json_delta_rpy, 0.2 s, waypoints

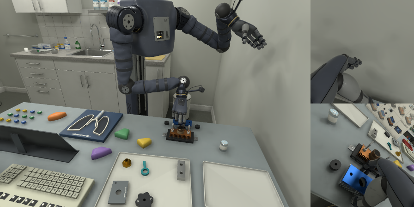R 346 -84 16, 0 0 -100, 52 -86 0, 66, tips 15 6 125, 24 87 126, 6 87 126, -10 40 66, -22 39 59. L 531 183 420, 60 -45 -66, -50 -86 13, 96, tips 15 12 123, 21 -106 124, 4 -106 125, -13 -107 122, -28 -104 102. Base. Camera 758 -741 535, -60 65 -46, 73 68 0

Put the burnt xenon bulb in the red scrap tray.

{"right": {"position": {"x": -0.1, "y": 0.3, "z": 24.5}, "rotation": {"roll": -0.1, "pitch": -0.8, "yaw": -0.8}, "grip": 0.64, "thumb": {"thumb_x": 0.5, "thumb_y": 2.0, "thumb_z": 0.0}, "index": {"index_x": 0.0, "index_y": -0.5, "index_z": 0.0}, "middle": {"middle_x": 0.0, "middle_y": -2.0, "middle_z": 0.0}, "ring": {"ring_x": 0.0, "ring_y": 0.0, "ring_z": 0.3}, "little": {"little_x": 0.4, "little_y": 0.0, "little_z": -0.3}}, "left": {"position": {"x": 0.0, "y": -0.2, "z": 0.0}}, "base": {"forward": 0.0, "left": -0.2, "turn_left": 0.0}}
